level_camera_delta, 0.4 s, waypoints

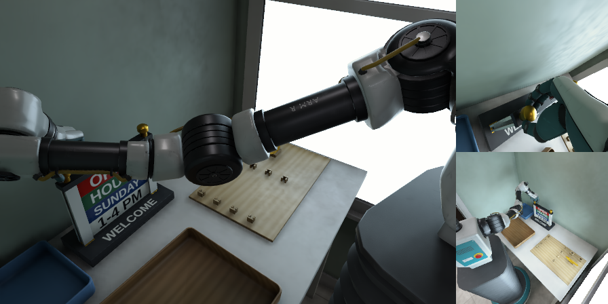R -340 440 530, 0 100 1, -4 -1 100, 22, tips 13 27 124, 23 65 125, 6 64 125, -10 43 56, -22 41 52. Base. Camera 698, 2 58 81, 100 -3 0

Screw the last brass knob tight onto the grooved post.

R500501499499455499510t500494500i500506500m500506500r500500500l501499500 B500500500
